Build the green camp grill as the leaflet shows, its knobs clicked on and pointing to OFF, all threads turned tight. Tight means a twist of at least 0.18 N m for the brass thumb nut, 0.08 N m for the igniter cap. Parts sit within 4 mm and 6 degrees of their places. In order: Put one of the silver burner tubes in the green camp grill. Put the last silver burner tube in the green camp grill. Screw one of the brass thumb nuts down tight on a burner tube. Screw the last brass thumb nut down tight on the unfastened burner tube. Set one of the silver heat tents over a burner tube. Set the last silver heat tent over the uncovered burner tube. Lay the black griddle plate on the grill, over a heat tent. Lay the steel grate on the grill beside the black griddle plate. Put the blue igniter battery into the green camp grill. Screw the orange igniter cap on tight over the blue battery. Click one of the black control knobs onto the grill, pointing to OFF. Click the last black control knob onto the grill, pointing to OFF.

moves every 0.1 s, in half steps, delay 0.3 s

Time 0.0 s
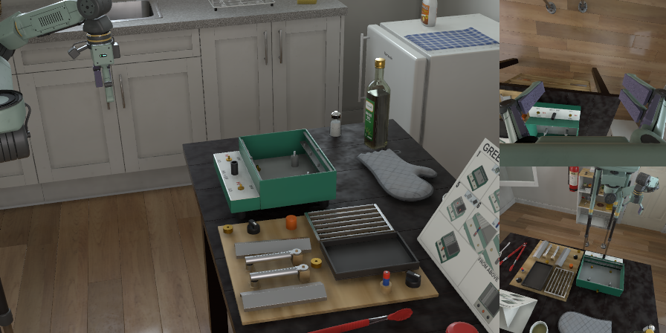C527 R393661678500600500469500595120e311631699

hold
B501499500
B504495500
B507489500
B511483500
B515479500
B519474500
B521470500
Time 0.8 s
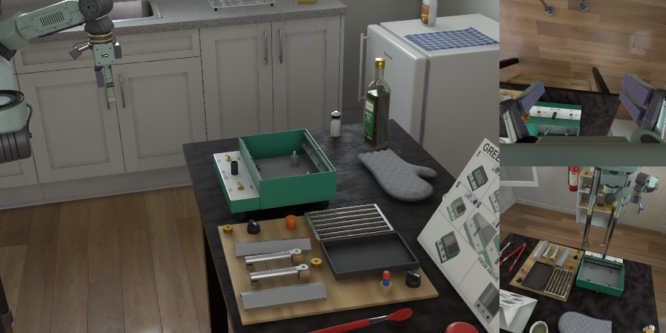C527 R395661677500600500469500595120e313631698

B523466500
B525463500
B528461500
B529459500
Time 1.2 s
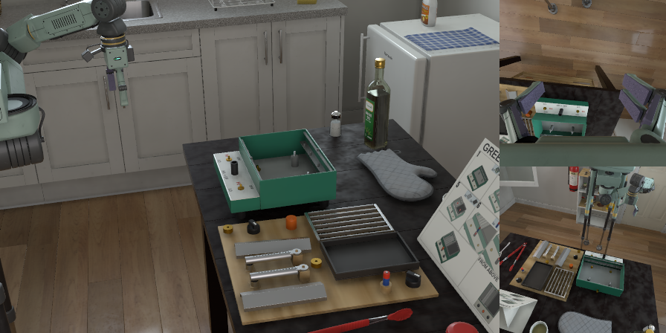C527 R406661669500600500469500595120e324631690

B530458500
B530456500
B531456500
B530457500
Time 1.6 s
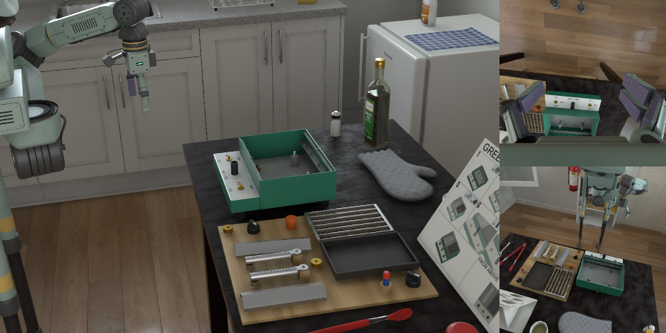C527 R422661657500600500469500595120e340631678

B529458500
B527461500
B525464500
B523467500
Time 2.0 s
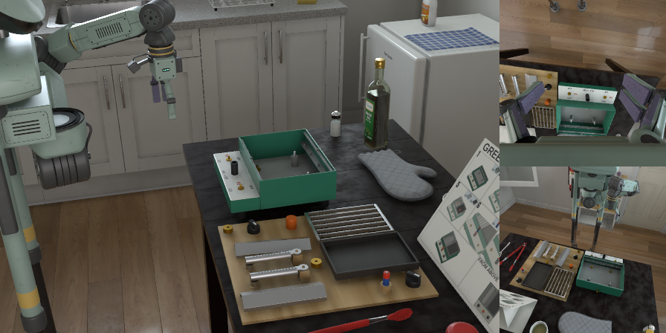C527 R440661643500600500469500595120e358631664

B521470500
B517475500
B514480500
B511485500
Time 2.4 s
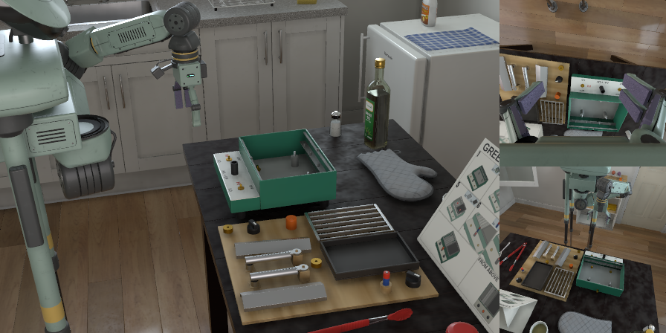C527 R455661631500600500469500595120e373631652

B507490500
hold
hold
hold
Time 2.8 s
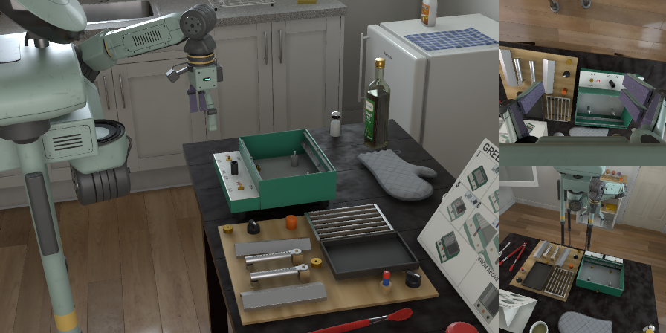C527 R464661625500600500469500595120e383631646

hold
hold
hold
R507510490500482500460
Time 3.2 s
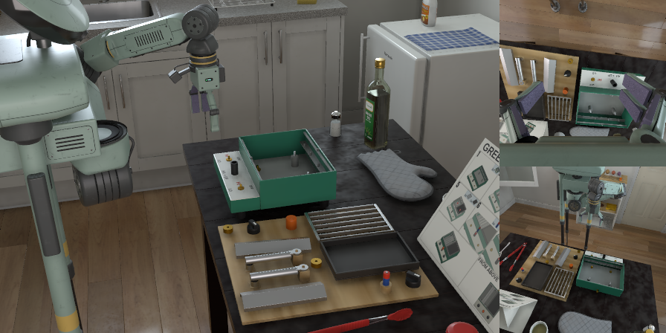C527 R465661624500600500469500595120e383631645

R516520479500462500460
R525532468500444500460e518490502
R532542461499432499460e535506514
R538550453499422499460e546512520
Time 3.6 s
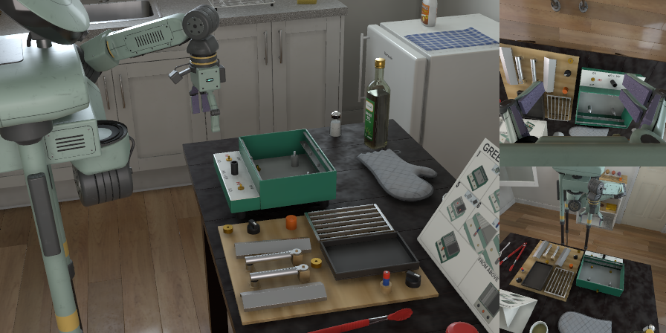C527 R466661623500600500465500594120e383631645

R540550449500416500460e550504516
R538548450500414500460e553502513
R538550453500414500460e559510516
R540550452499412499460e563516517
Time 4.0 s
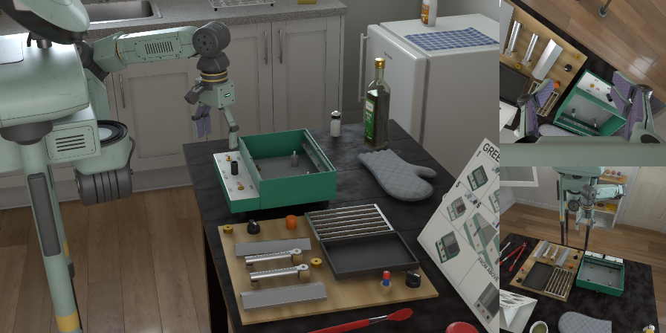C527 R472670615500600500425500566091e390630646

R540550452499414499500e566520515
R538550450500412500500e572520512
R540552449500412500500e575520509
R540550449500412497500e571514502
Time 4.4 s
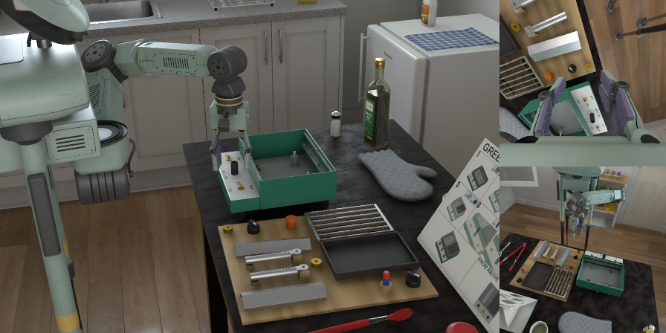C527 R480681604499600500400499509054e403631649

R538548450500414497500e572522501
R538550450500412500500e575514495
R538550453500414500500e574520494
R540550452499412499500e573514487
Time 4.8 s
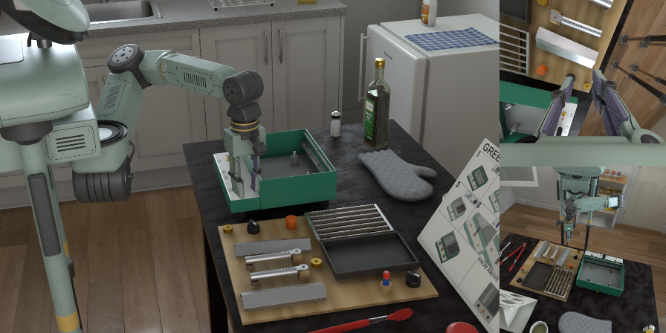C527 R489692593500600500415500448032e419634650

R540548452499412499500e567500481
R535544456500422500500
R529542461500432500500e556508480
R522538474500452497500e541534494
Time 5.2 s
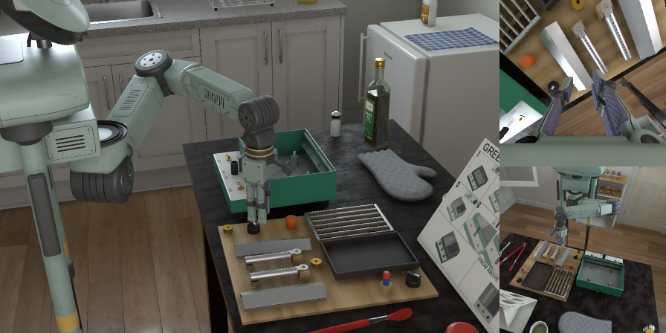C527 R497703583499600500464500407032e436638648

R513534485500472497500e525536501
R503520494500488500500
hold
R500500500
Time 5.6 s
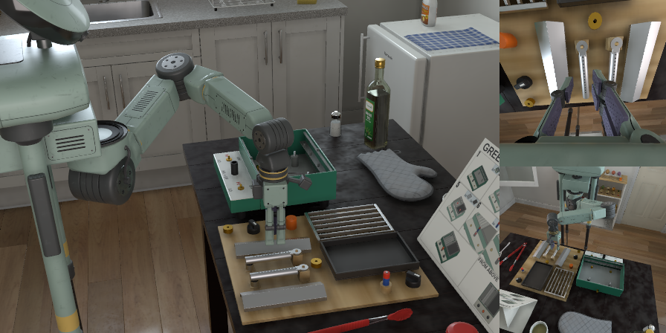C527 R503712574499600500511500401032e448640645

hold
hold
hold
hold
R501512504
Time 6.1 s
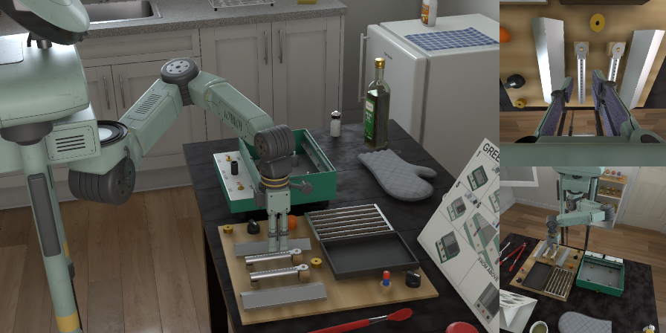C527 R504715574499600500517500401032e449642645

R503526506
R501534504
R501534501
R500530500
R500528500
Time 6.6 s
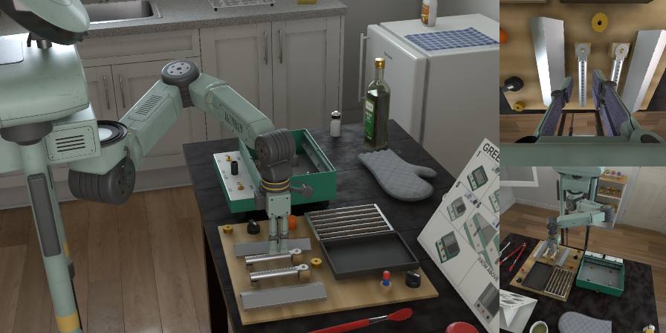C527 R504718574499600500516500401032e449644645

R499516499
R500506500
hold
R500500500500500500468
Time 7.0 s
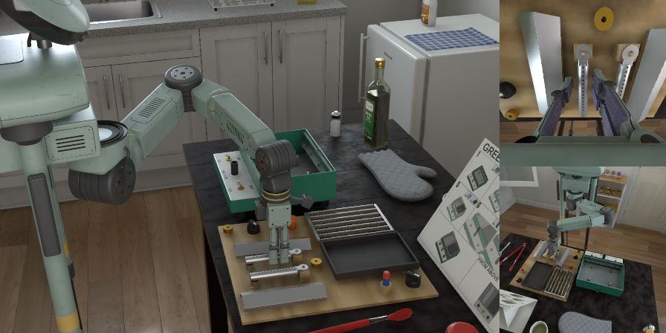C527 R504725575499600500516500401032e450647645

hold
hold
hold
hold
hold
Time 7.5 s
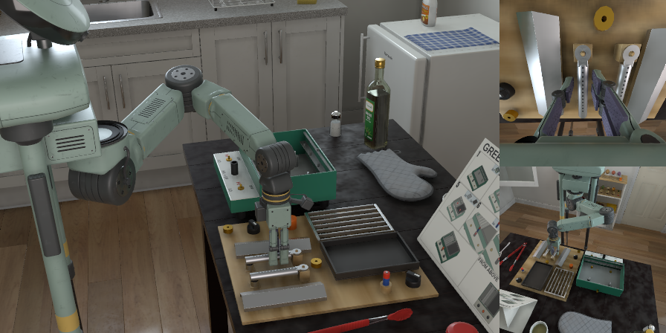C527 R504725574499600500516500401028e451647645

hold
hold
hold
hold
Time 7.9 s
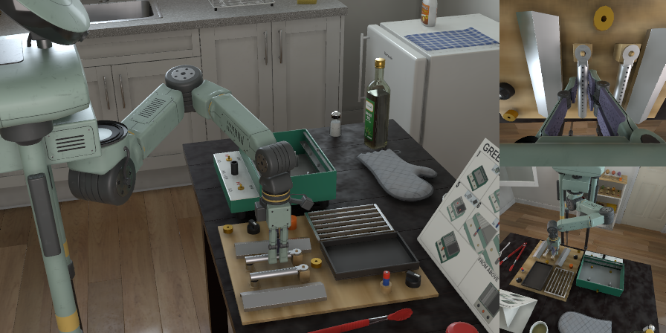C527 R504725574499600500516500401017e451647645

R500478500
R500452503
R502432517
R506428536
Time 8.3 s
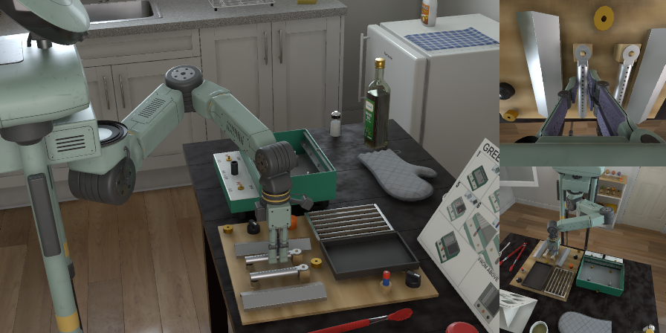C527 R504725574499600500516500401016e451647645

R509440568
R511456591
R512464604
R511466605500498500500
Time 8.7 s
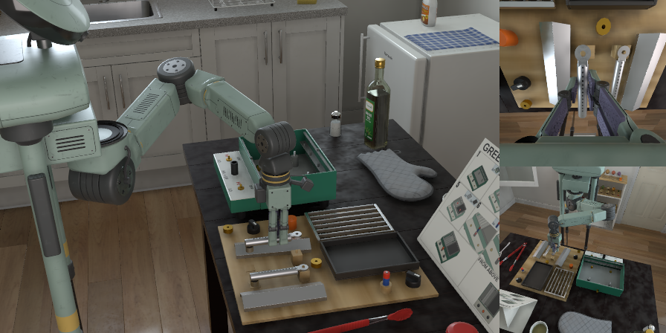C527 R505712578500600500516500401016e446641646

R511466605
R510466604
R508466605
R507466606
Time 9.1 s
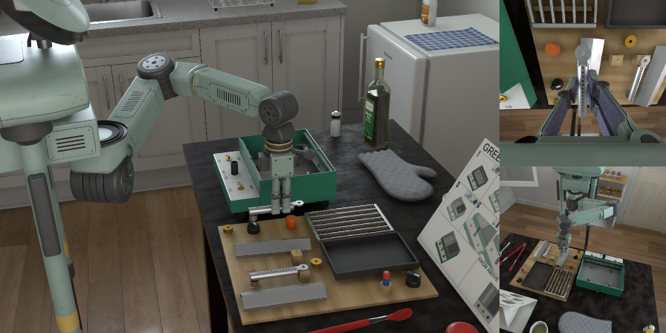C527 R507703599499600499517500401016e433640650

R507474606501498499500
R507484609
R505494613
R502500613
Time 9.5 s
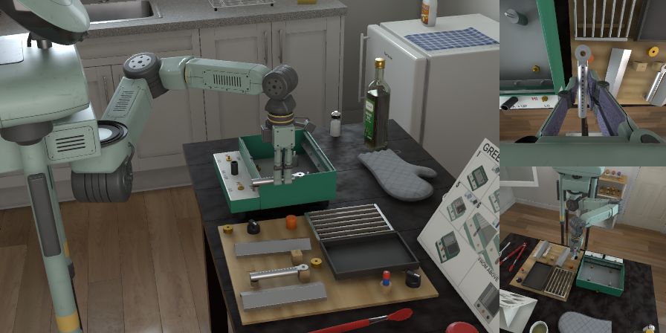C527 R510696622499600499517499401016e425640652

R501500609
R502500610
R501500609503498500500
R499500613
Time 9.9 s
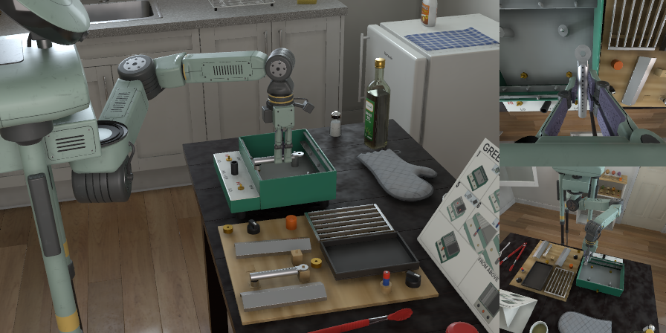C527 R511694645500600499518499402016e421642653

R498500612
R497506605
R499528581
R500554555
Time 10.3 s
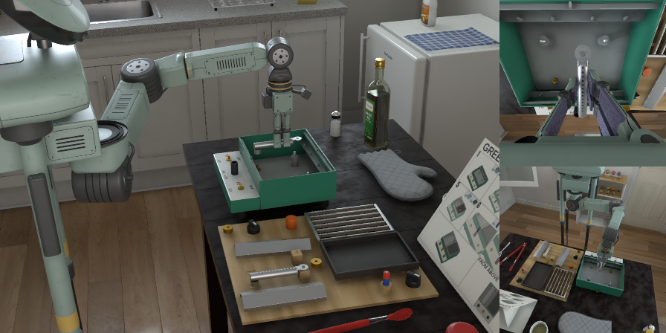C527 R511694669499600499519499402016e423644653

R501562524
R503552506501498499500
R501530499
R501510499500500500500
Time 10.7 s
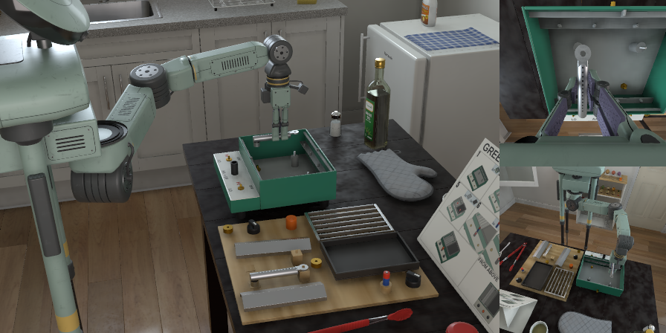C527 R510700687499600499519499402016e428649653

hold
hold
hold
hold
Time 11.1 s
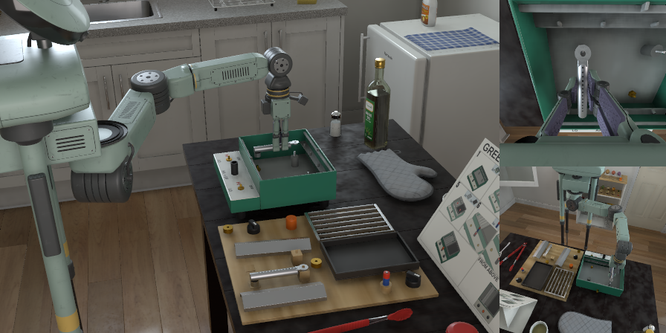C527 R511707688500600500519500402016e427652654

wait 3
R499516501
R497532503
R497534506
R500526503501498501500
R500520500
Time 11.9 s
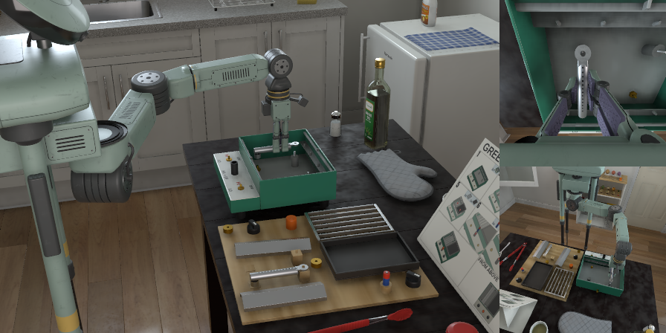C527 R511709688500600500519500402016e427653654

R500518500500500500500
R499518501
R500518500
R500512500
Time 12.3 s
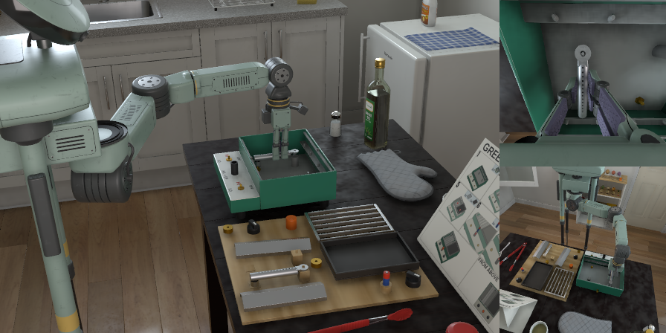C527 R510715689499600501520501402016e427655655

R500504500
hold
hold
R500502500500500500513
